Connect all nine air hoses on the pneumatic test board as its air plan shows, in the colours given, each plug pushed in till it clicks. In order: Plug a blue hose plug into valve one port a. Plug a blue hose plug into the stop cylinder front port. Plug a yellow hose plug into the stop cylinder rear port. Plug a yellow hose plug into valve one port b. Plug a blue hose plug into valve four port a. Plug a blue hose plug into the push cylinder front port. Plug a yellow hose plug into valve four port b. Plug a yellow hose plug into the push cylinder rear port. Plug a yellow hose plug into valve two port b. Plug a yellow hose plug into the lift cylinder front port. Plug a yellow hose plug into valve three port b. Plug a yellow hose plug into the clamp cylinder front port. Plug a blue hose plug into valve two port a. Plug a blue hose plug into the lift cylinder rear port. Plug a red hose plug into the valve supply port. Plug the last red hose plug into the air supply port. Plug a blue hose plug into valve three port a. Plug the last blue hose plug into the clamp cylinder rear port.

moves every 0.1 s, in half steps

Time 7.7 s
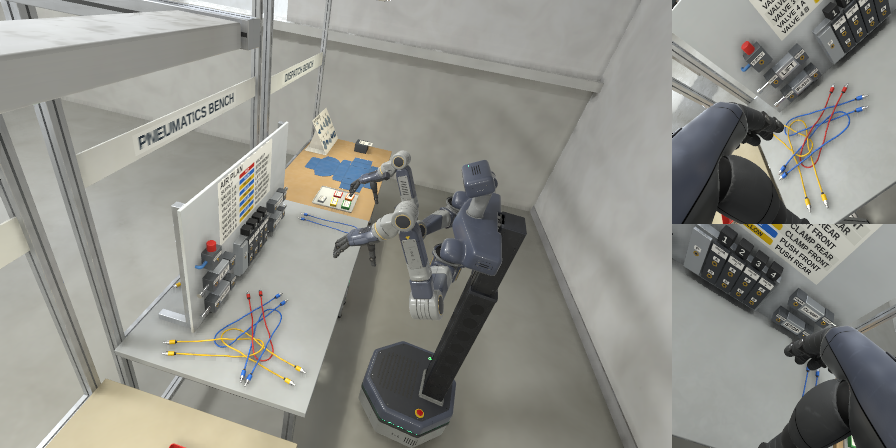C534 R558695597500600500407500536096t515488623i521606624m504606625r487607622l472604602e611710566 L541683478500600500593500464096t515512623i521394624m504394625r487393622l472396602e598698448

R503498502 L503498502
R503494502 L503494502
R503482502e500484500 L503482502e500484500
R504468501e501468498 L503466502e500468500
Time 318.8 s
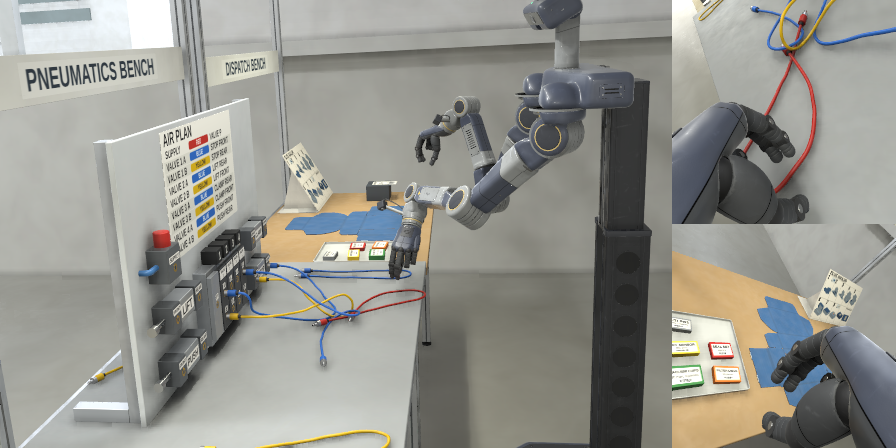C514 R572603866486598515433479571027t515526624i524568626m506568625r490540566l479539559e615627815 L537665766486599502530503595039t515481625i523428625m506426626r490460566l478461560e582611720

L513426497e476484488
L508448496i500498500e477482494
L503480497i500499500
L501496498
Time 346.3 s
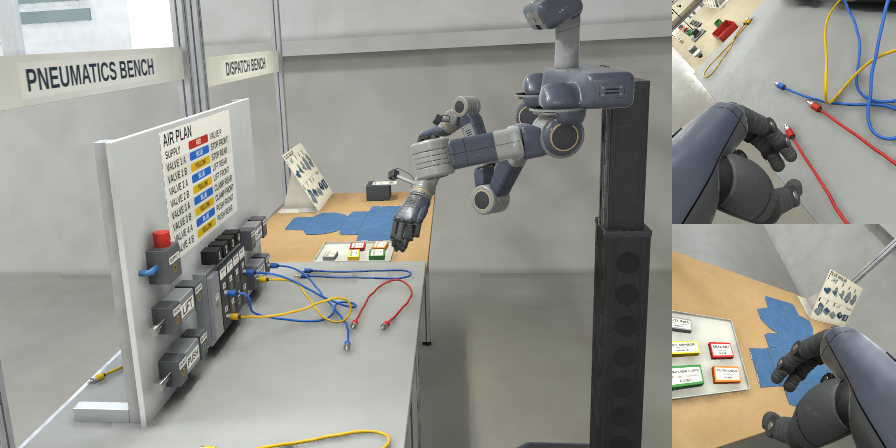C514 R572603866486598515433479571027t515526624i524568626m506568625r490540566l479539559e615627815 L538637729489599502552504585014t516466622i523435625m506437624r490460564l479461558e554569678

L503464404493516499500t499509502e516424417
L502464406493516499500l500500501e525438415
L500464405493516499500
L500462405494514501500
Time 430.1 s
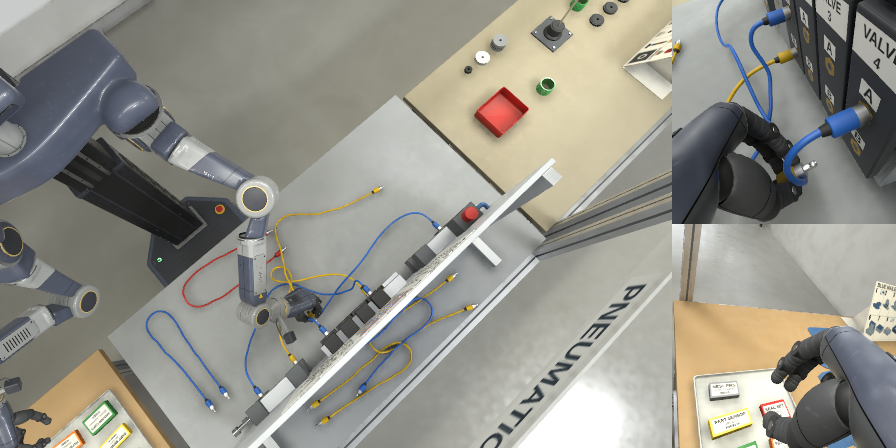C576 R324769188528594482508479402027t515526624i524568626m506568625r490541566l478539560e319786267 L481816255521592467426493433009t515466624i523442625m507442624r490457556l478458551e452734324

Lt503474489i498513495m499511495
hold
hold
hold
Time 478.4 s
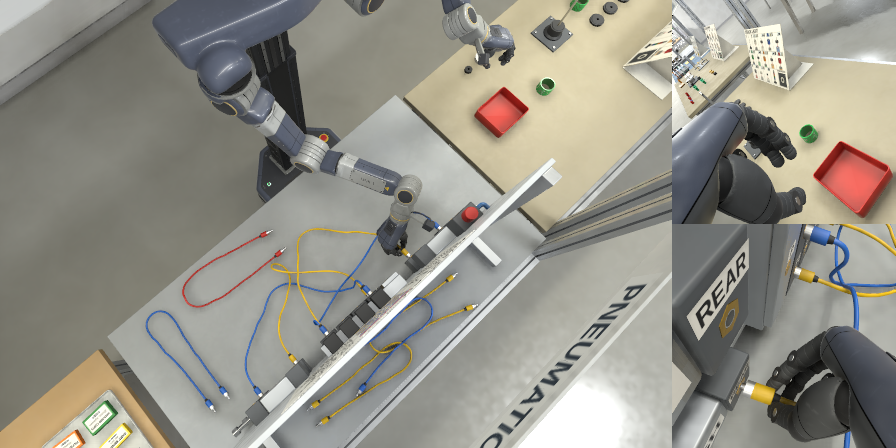C576 R549816306538591481426517435002t514537624i525557627m506552624r490540564l479540557e480776368 L617766436522597497406521474027t515474625i523432626m506432625r490460566l479461559e569705507

Rr500500497
Rm499489494r500500497l501501498
Rl501501498
R504494498r500500497l501501498
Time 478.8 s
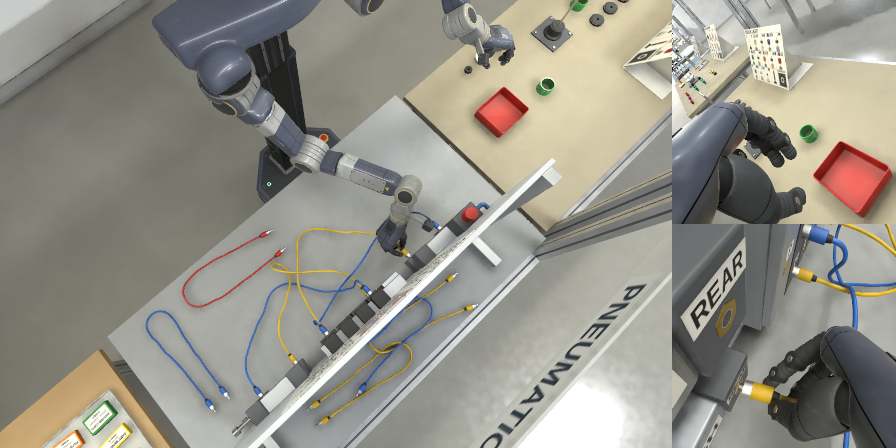C576 R549817306537591481426517435000t515539624i528556627m503547621r490540561l479541555e480776368 L617766436522597497406521474027t515474625i523432626m506432625r490460566l479461559e569705507

R508492494r500500497l500500498
R512492490
R516492484r500501497l500500498
R520492480
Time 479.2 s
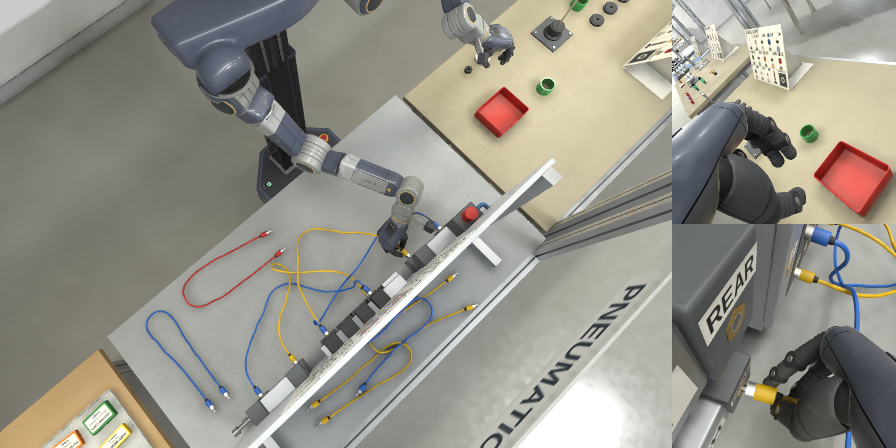C576 R549816306537591482426517435000t512540623i528556627m503547621r490540558l479541552e482775367 L617765436522597497406521474027t515474625i523432626m506432625r490460566l479461559e569705507

R522492478
R520492480t508529486m502494497r500501499l500501499
hold
hold
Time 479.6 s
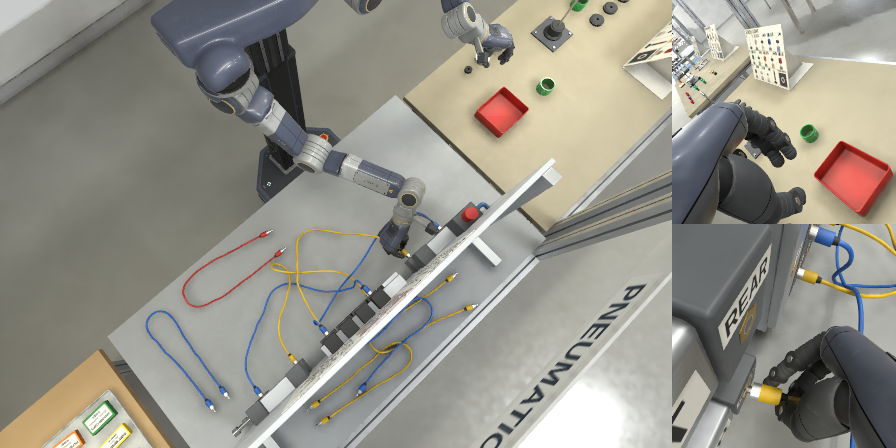C576 R550817305536591482425517436000t508541622i528556627m504547622r490541557l478542551e483774366 L617765436522597497406521474027t515474625i523432626m506432625r490460566l479461559e569705506

Rr499501499
R514490488
R506488496
R502486502
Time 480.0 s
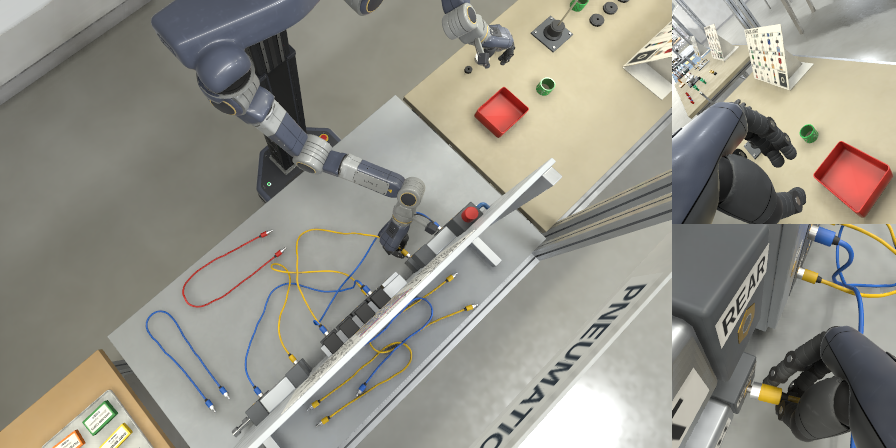C576 R550817305537591481425517436000t508542622i529556627m504547622r490542556l478542551e482774367 L617766436522597497406521474027t515474625i523432626m506432625r490460566l479461559e569705506

hold
hold
R508486494
R512488488
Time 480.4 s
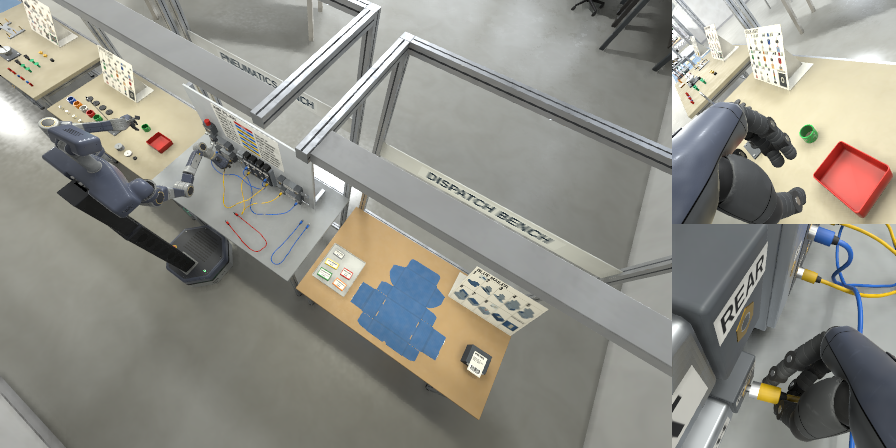C566 R322923554509591540581517444000t509541622i529556627m504548622r490542556l478542551e278881473 L178872586497597522549521415027t515474625i523432626m506432625r490460566l479461559e122811523

R512488519
R513488522
R513486522
hold
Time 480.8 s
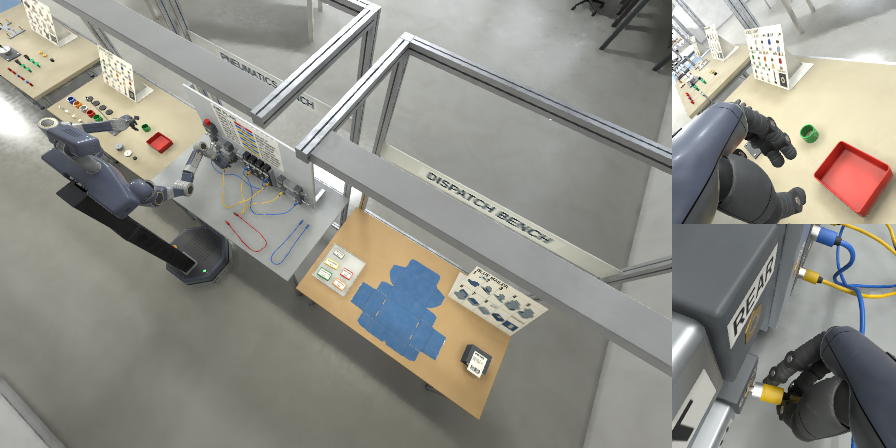C566 R322924555509592539581517443000t507542622i529556627m504547622r490542556l478542551e279880474 L178872586497597522549521415027t515474625i523432626m506432625r490460566l479461559e122811523

R512486519
hold
R509488515t511526488i492482493r500501500
R502494500t510514495i493488495m501501499r500500502l500500501
R497498489t508495501i495501498m502513503r500499506l501498506
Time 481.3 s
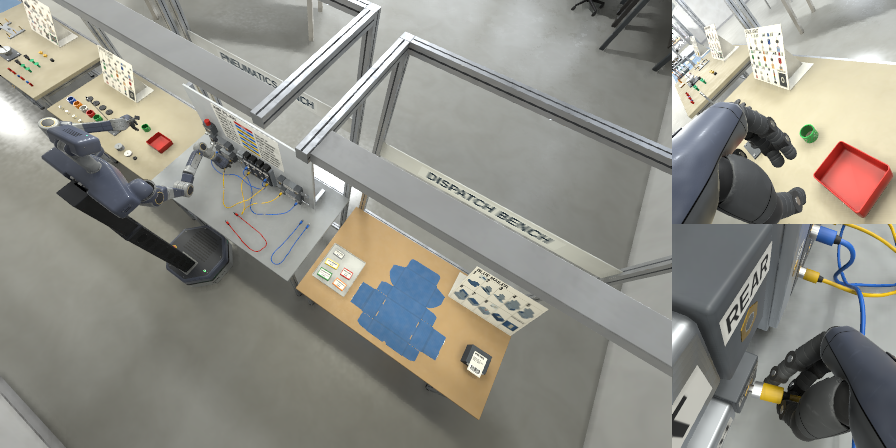C566 R321924554509591541581517444000t508543622i527558627m504548622r490542557l478542552e278881473 L178872587497597522549521415027t515474625i523432626m506432625r490460566l479461559e122812523

R497498489t506484503i496509499m501516503l501498507
Rt507483502i499510499m502518503r500499507l501498506
Rt506485501i499510499r500499505l500499504
Rt503494501i500504500m501505501l500500502
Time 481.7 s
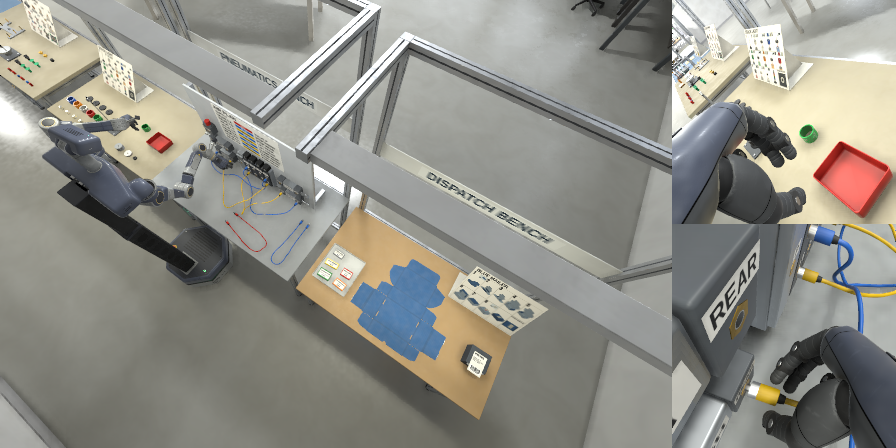C566 R321923554509591542582517445027t516525624i524567625m507567625r490540565l479539559e278882471 L178872587497597522549521415027t515474625i523432626m506432625r490460566l479461559e122811523

Rt500500501i499500500l500500501
Rt499502500i500499500
hold
R499498496
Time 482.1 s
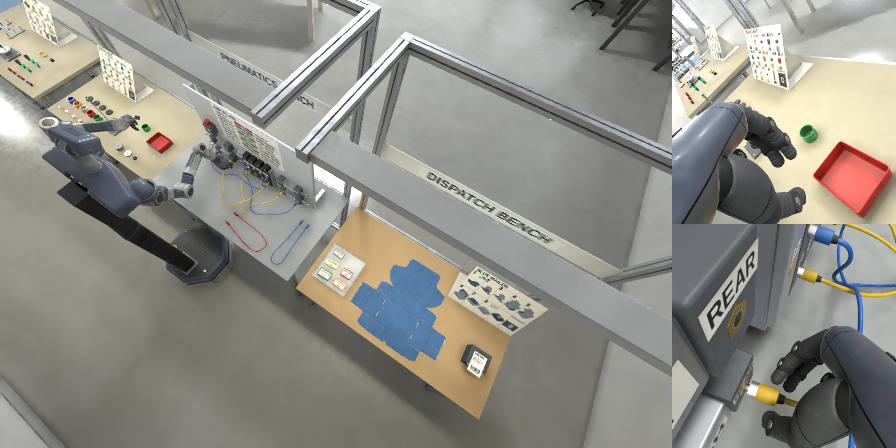C566 R321924554509591541582517445025t516526624i524567625m507567625r490540566l478539560e278883471 L178872587497597522549521415027t515474625i523432626m506432625r490460566l479461559e122811523

R498496493
R498496493
R498496493
R499498496
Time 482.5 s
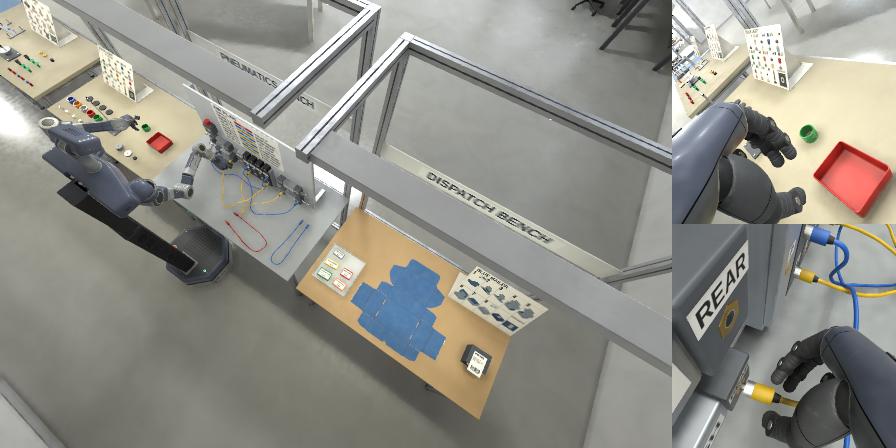C566 R321923553509591542582517445025t516526624i524567625m507567625r490540566l478539560e278883470 L178872587497597522549521415027t515474625i523432626m506432625r490460566l479461559e122811523

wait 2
Rt499501500i500499500m500498500
Rt499504500i500496500m500495500
Rm500494500
Rt500504500i500496500m500494500
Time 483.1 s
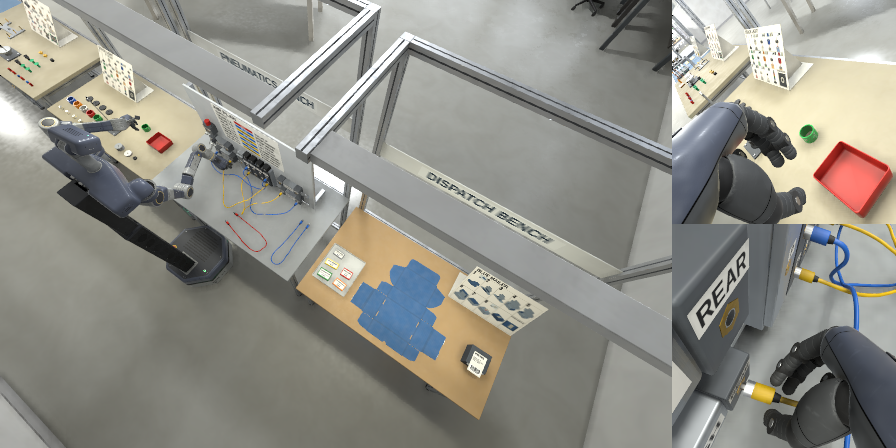C566 R321923553509591541582517445019t515529624i524564625m507563626r490540566l478539560e278883470 L178872587497597522549521415027t515474625i523432626m506432625r490460566l479461559e121811523

Rt500504500i500496500m500494500
Rt500504500i500496500m500494500
Rt500504500i500495500m500494500
Rt500504500i500495500m500494499
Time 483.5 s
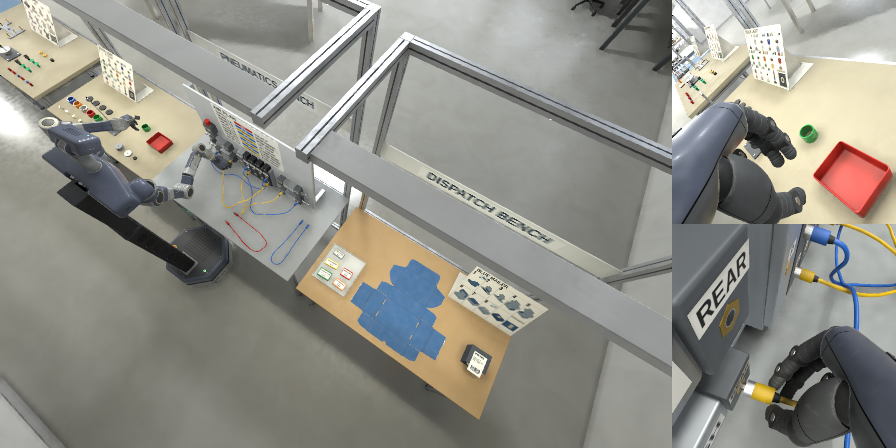C566 R321923553509591541582517445010t515533624i524560625m507557626r490540566l478539560e278883470 L178872587497597522549521415027t515474625i523432626m506432625r490460566l479461559e121811523

Rt500502500i500499500m500495499
Rt501507498i499497499m499497498r500500499l501500499
Rt502519493i498490496m499492496r500500497l501500497
Rt504527489i497486495m499488494
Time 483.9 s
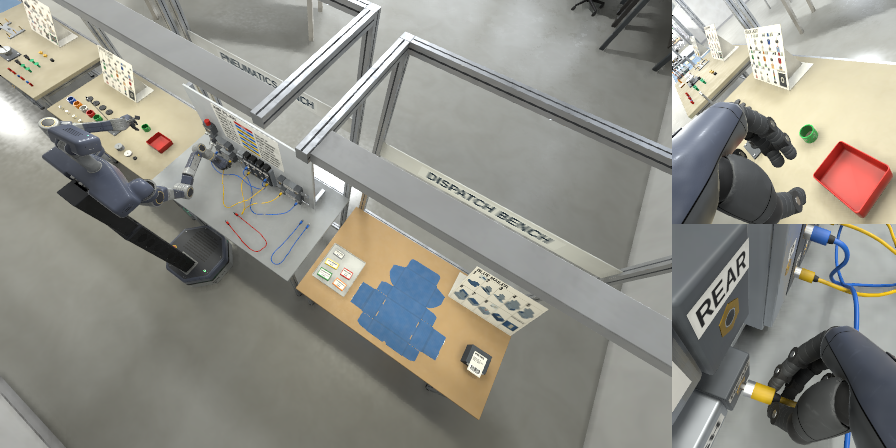C566 R321923553509591541582517445002t514537624i524558625m506551624r490540564l479539558e278883470 L178872587497597522549521415027t515474625i523432626m506432625r490460566l479461559e122811523

Rt503518493i498490496m499492496r500500497
Rt503518494r500500497l501500497
Rt503521492i498488496m497492496
R500498498r500500497
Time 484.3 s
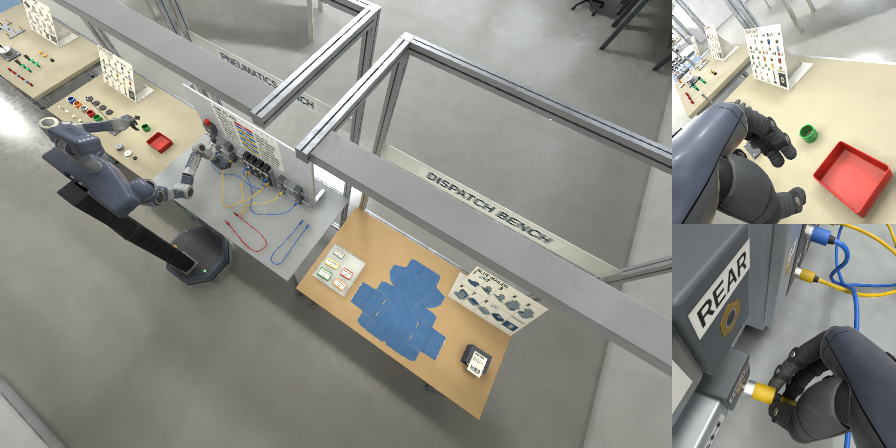C566 R321923553509591541582517445001t514538623i523558626m505550624r490540561l479539555e278883470 L178872587497597522549521415027t515474625i523432626m506432625r490460566l479461559e121811523

R502496500t503518493i498489496m500493496r500501497l500500498
R505496505t503513496i499491497m500495498l500500498
R507496512t503515495r500501497l500500498
R512496517t504518493i498489496m500493496r500501498l500501498
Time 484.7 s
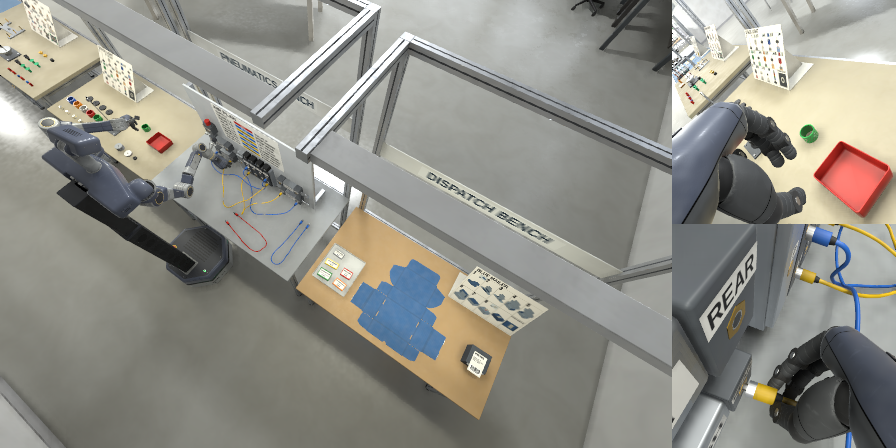C566 R321923553509591541581517444001t512538623i524558626m506550624r490541558l479539553e278882472 L178872586497597522549521415027t515474625i523432626m506432625r490460566l479461559e122811523

R515496522t505522491i498487495m500491495
R515496522t507524490i497486494m499490494r500501499l500501499
Rt508526489i497484494m498489494r500501499l500501499
Rt510528487i496483493m498488493
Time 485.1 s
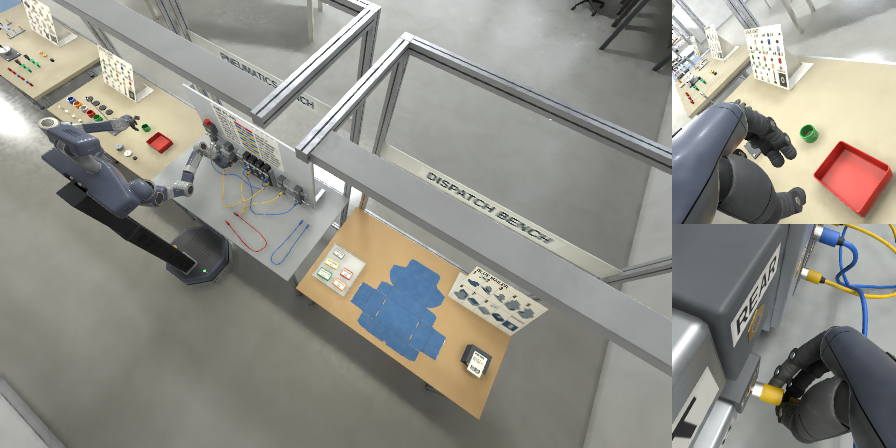C566 R322924555508591540581517444000t507541622i523557626m505547623r490542556l478541551e279880474 L178872586497597522549521415027t515474625i523432626m506432625r490460566l479461559e122812523

Rr499501499l500501500
R510490511t511526488l500501500
hold
R511492513
R511494515
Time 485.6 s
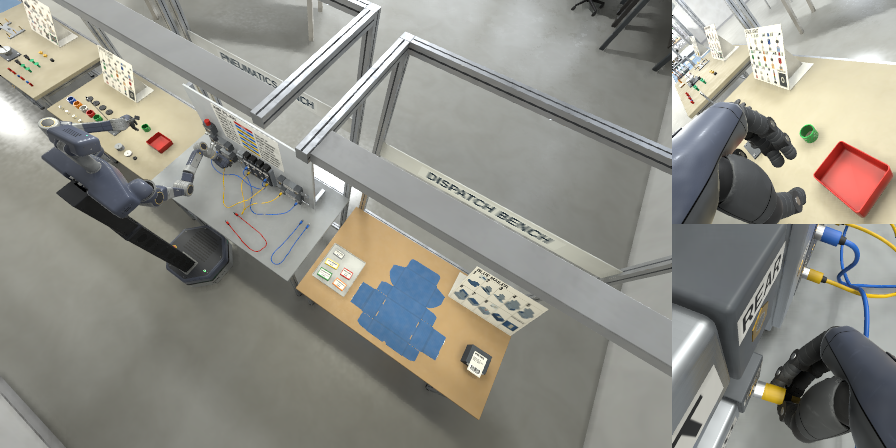C566 R322924556508591540581517444000t506543621i522557626m505546622r489543556l478542551e279880474 L178872586497597522549521415027t515474625i523432626m506432625r490460566l479461559e122812523

hold
hold
R511494513
R513496515
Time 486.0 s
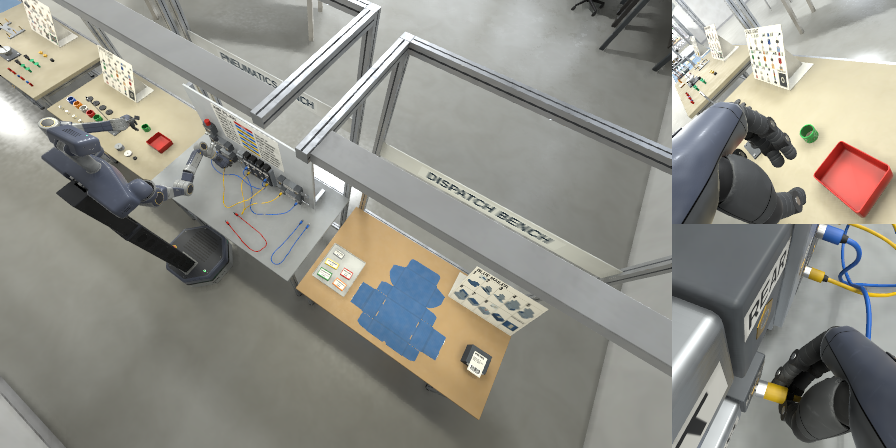C566 R322924556508591540581517444000t505543621i522556625m505549625r489543556l478542551e279880475 L178872586497597522549521415027t515474625i523432626m506432625r490460566l479461559e122811523

R511494515i499483493m499487492r500501500
hold
hold
Rt513525489m498485491
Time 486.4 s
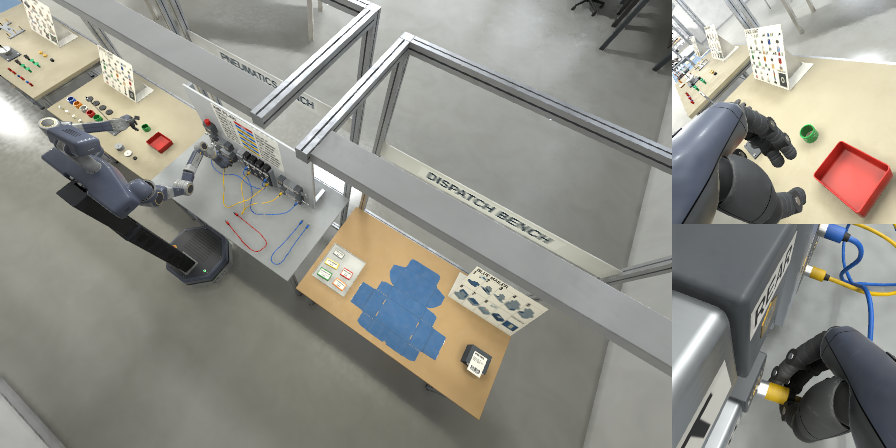C566 R322925556508591540581517444000t505544621i526554625m507551626r490543556l478542551e279879475 L178872586497597522549521415027t515474625i523432626m506432625r490460566l479461559e122812523

R509490513t513524489
R503494503t512515494i496491496m498492494r500499502l500499501
R500496494t509498501i498502499m500505498r500499503l501498505
R500498494t506485503i498511500m500513499r500498508
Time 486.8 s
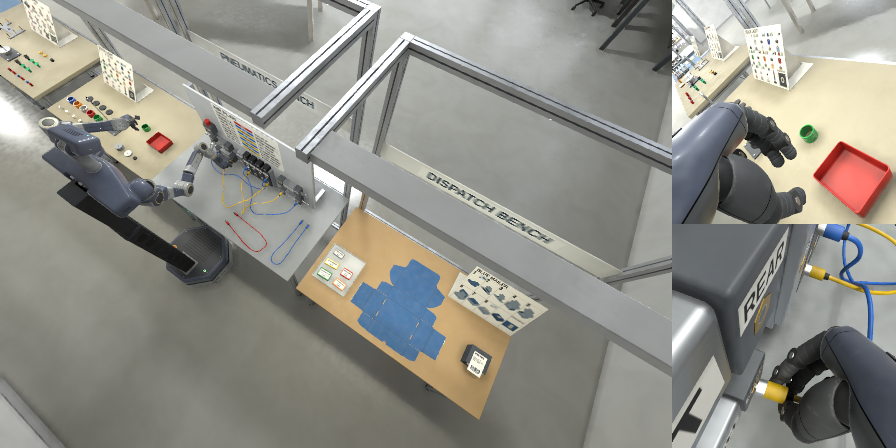C566 R322925556509591541581517444000t506543621i525556625m506553626r490542558l478541552e279880474 L178872587497598522549521415027t515474625i523432626m506432625r490460566l479461559e122811523

Rt506483503i499511500m501512500r500499505
R500490494t508482504i500511501m500511501
R495486488t505492501i500504500m500505500r500500502l500500502
R493486486t503498500i500501500
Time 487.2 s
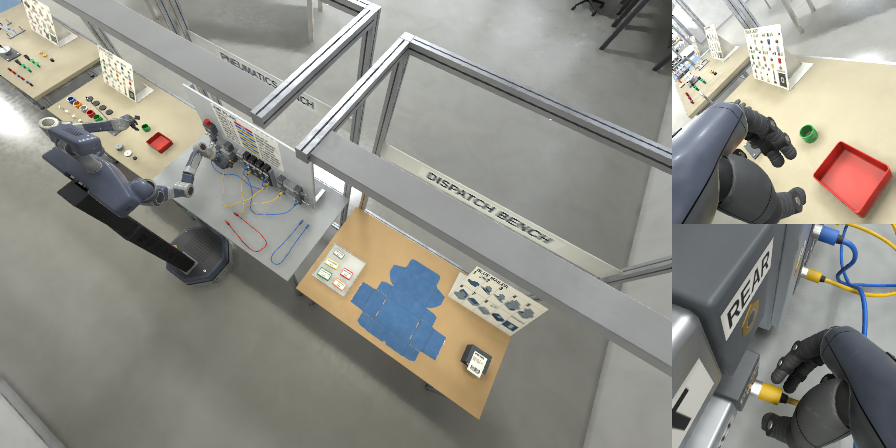C566 R321923555509591542582517445027t515525625i524567625m506566625r490541563l478540557e278882472 L178872587497597522549521415027t515474625i523432626m506432625r490460566l479461559e122811523

R495488486t500502500r500500502
R496492491r500500502l500500502
hold
Rr500499501
Rl501499501
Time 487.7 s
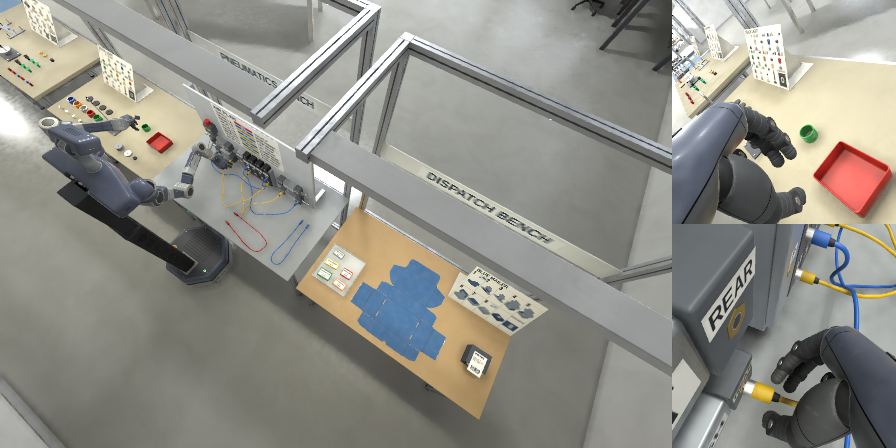C566 R320922553509591541582517445025t515527625i524567625m506567625r490541566l478540559e278882471 L178872587497597522549521415027t515474625i523432626m506432625r490460566l479461559e122811523

Rt500505500i500497500m500496500
Rt500506500i500496500m500495500
Rt500506500i500496500m500495500
Rt500506500i500496500m500495500
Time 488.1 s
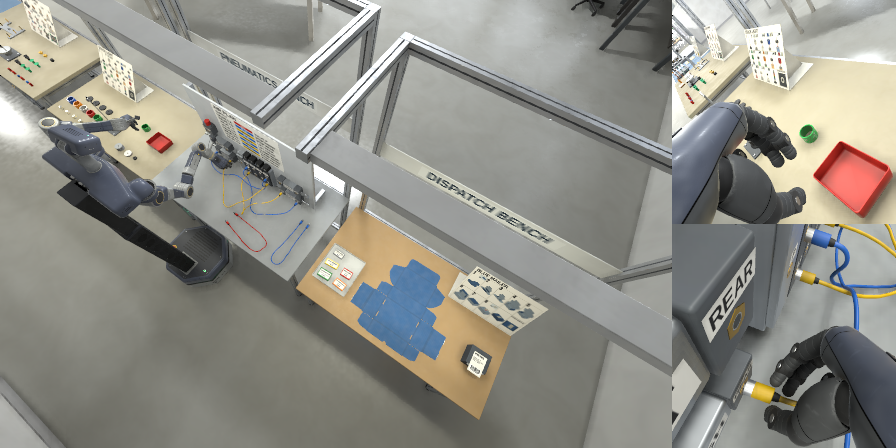C566 R320922553509591541582517445015t515532625i524563625m506562625r490540566l479539560e278882471 L178872587497597522549521415027t515474625i523432626m506432625r490460566l479461559e121811523

Rt500505500i500496500m500495500
Rt500505500i500496500m500495500
Rt500506500i500495500m500495500
Rt500501499i500501500m500495500
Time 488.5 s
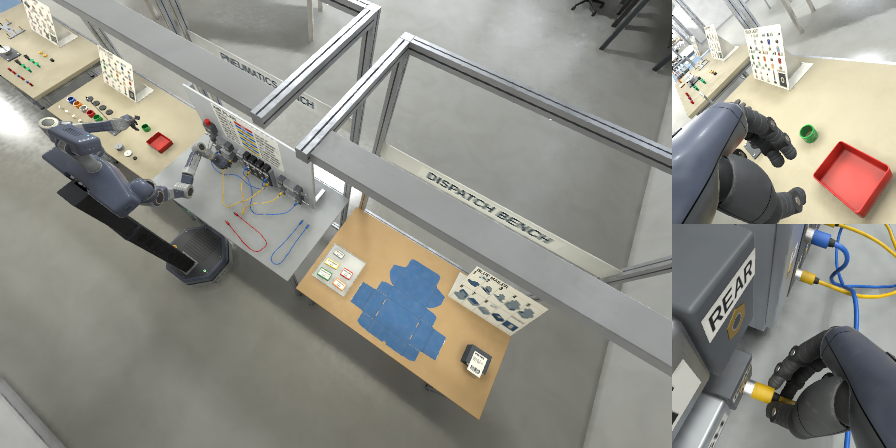C566 R320922553509591541582517445007t515536625i524560626m506556626r490540566l479539560e278882471 L178872587497597522549521415027t515474625i523432626m506432625r490460566l479461559e121811523

Rt500500499i500501500m500495500
Rm500494499
Rm500493500
Rm500493499
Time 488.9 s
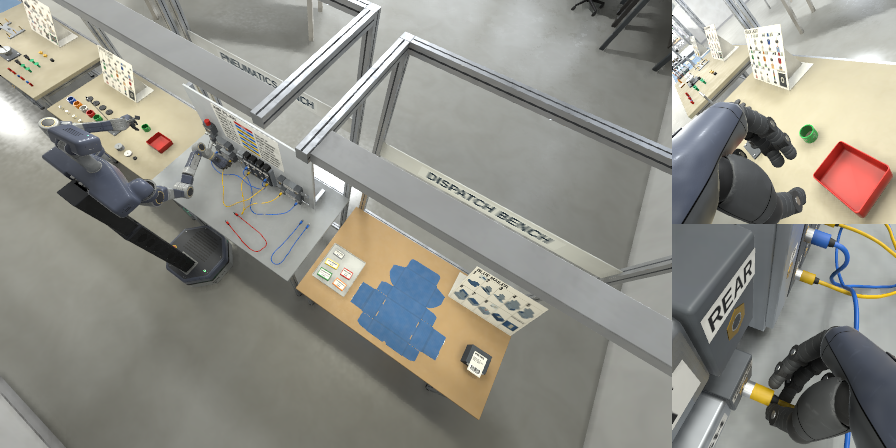C566 R321922553509591541582517445008t515534625i524561626m507553626r490540566l479539560e278882471 L178872587497597522549521415027t515474625i523432626m506432625r490460566l479461559e122811523

Rt500503499i500498499m500498498
Rt502515496i499492498m499493496r500500499l500500499
Rt502522493i498490497m498490494r500500497l501500497
Rt502517494i499493498m499491495
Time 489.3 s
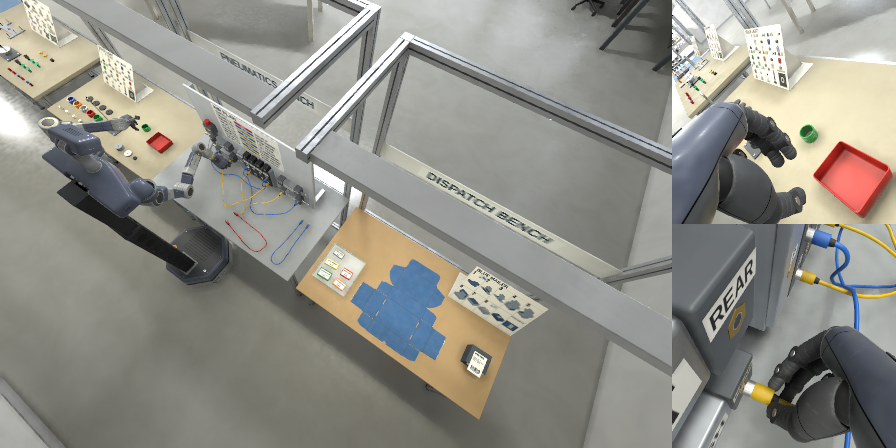C566 R320922554509591542582517445004t514536625i524558625m506553626r490540564l479539558e278882471 L178872587497597522549521415027t515474625i523432626m506432625r490460566l479461559e121811523

R500498498t502517494r500500497l501501497
Ri499493498m500490495r500500497l501500497
Rt502518494
Rr500500497l500500498
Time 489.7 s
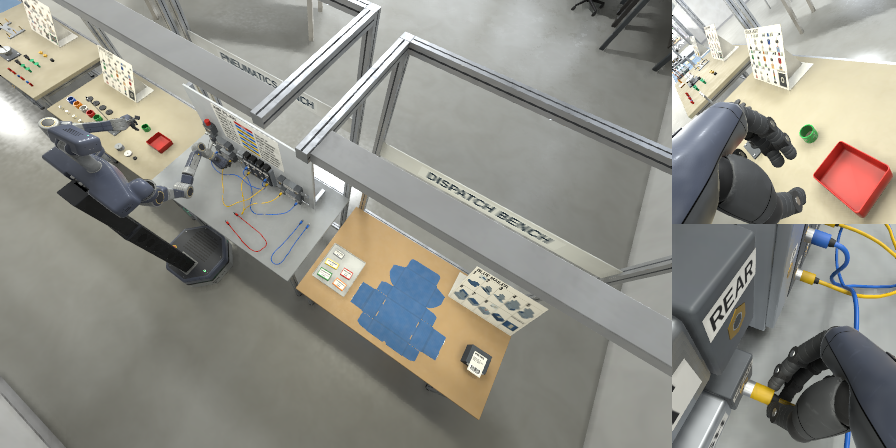C566 R320922554509591541582517445004t515536624i524558625m507553626r490540561l479539555e278882471 L178872587497597522549521415027t515474625i523432626m506432625r490460566l479461559e121811523

Rt502519493i498492497m499489494r500501497l500500498
R502500500t502520493m499488494l500500498
R505500505t502521492i498491497r500501497l500501498
R510498511t503524490i498490496m497487493
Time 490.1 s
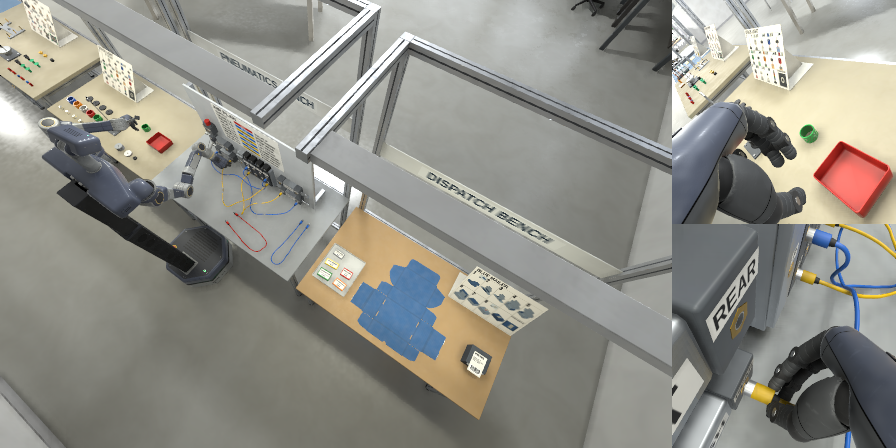C566 R320922554509591541582517445004t515536625i523558625m508553626r490541558l479540553e278882472 L178872586497597522549521415027t515474625i523432626m506432625r490460566l479461559e122811523

R513498515t503527488i498488495m497485492r500501498
R513498515t504530487i498487495m498484491l500501499
R509498513t506532485i498486494m501482490r500501499
R509498513t506533484r499502499l500501499
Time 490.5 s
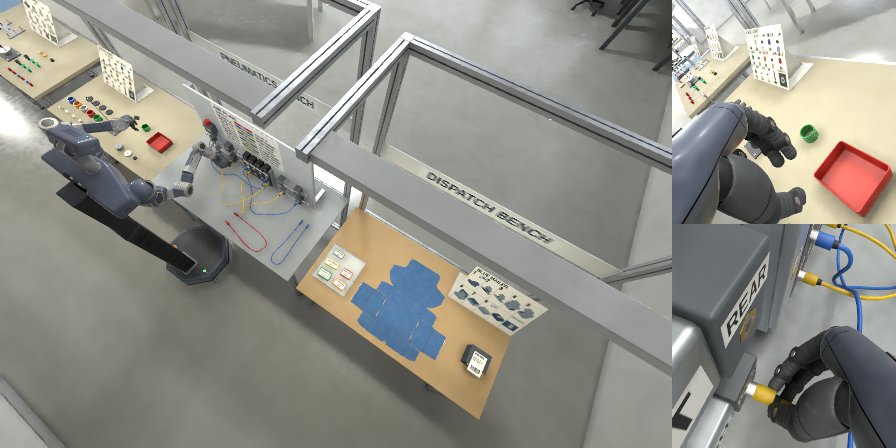C566 R321922554508591540581517445003t514536624i523557625m506552626r490542556l478541551e278881473 L178872586497597522549521415027t515474625i523432626m506432625r490460566l479461559e122812523

Ri498486494
hold
hold
R505500505
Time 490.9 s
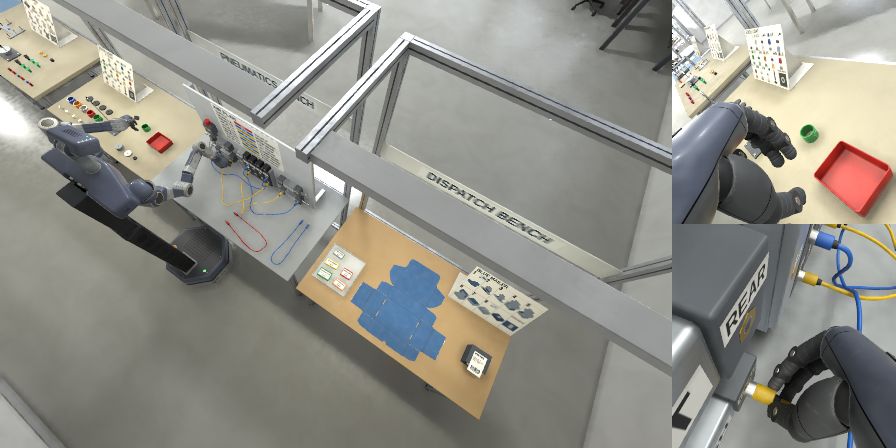C566 R321922554508591541581517445003t514537624i524557625m507552626r490543556l478542551e278881473 L178872586497597522549521415027t515474625i523432626m506432625r490460566l479461559e122812523

R500500498
R497500495
R494500490
hold
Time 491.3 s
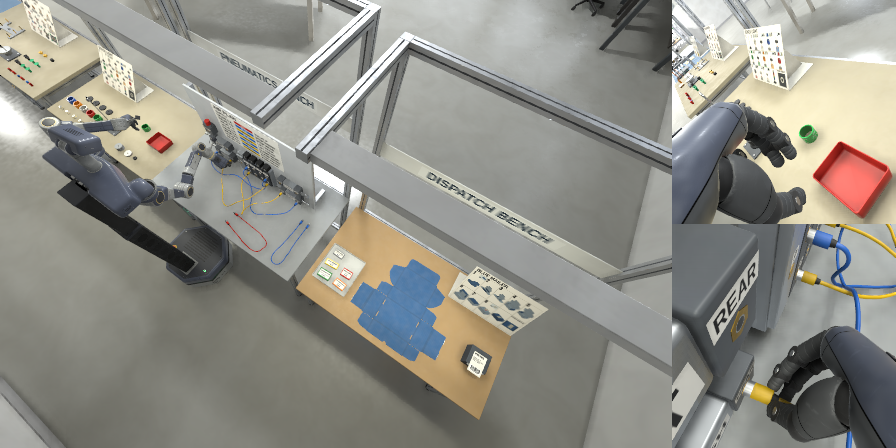C566 R321922554509590542582517445003t515537624i525557625m507553626r490543556l478542551e278882471 L179873587497598522549520415027t515474625i523432626m506432625r490460566l479461559e122812523

hold
hold
hold
Rt504532485 L523488489502504500500
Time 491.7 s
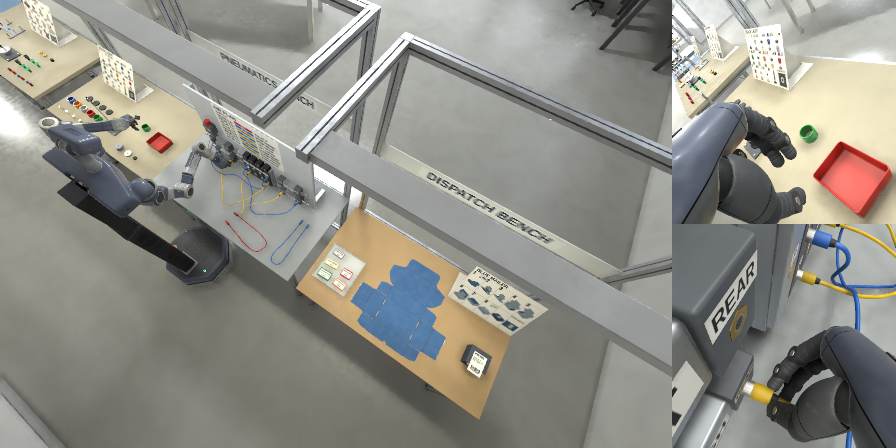C566 R321922554509590542582517445003t515537624i525557625m507553626r490543556l478542551e278883471 L179872587497597522548521415027t515474625i523432626m506432625r490460566l479461559e121811523

R496496491t503523490i497491496m498490493r500499502l500499501 L548478481503510503500
R493476478t501504498i499502500m499504498r500499503l501498505 L568470474507516506500e534486546
R486454464498498500500t500490500i500509500m500514499r500498508l501498508 L580466468509518506500e546482555
R485432451493488496500t499487501i501511501m500515499r500499505 L585462465509518504500e555480559
